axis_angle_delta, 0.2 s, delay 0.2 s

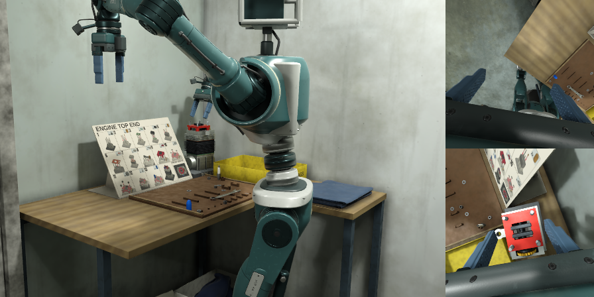R 429 -633 1094, 22 35 -91, 85 -53 0, 80. L 430 231 1283, 0 0 -100, 0 -100 0, 110. Base. Camera -190 1443 1330, 23 -96 -18, -97 -24 2

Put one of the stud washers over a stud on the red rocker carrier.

right position: -0.8 4.4 1.5; rotation: -0.73 0.58 -0.36 1.3; gripper: 3.0
base: 0.0 0.0 0.0
